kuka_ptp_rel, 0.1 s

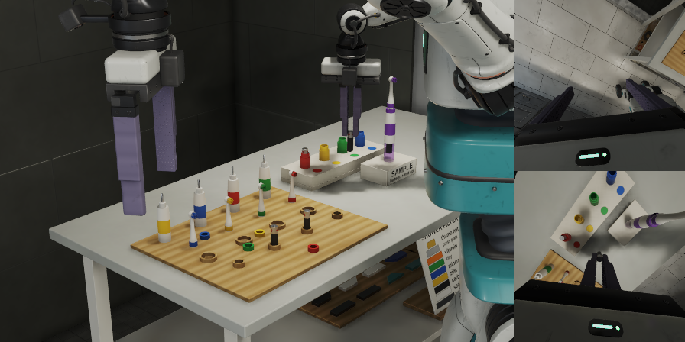R joints 84 102 -101 110 -98 74 -78, 292 -539 145, 0 -6 -100, -100 5 0, 13. L joints -33 129 32 83 123 -88 13, 470 422 392, 0 0 -100, 0 -100 0, 128. Torso joints 386. Base. Camera 178 1340 769, 16 -92 -36, -99 -17 -2

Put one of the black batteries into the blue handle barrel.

R: PTP_REL {A1 0.37, A2 0.34, A3 0.40, A4 -3.72, A5 0.85, A6 0.29, A7 -4.43}
R: GRIP(0.2)
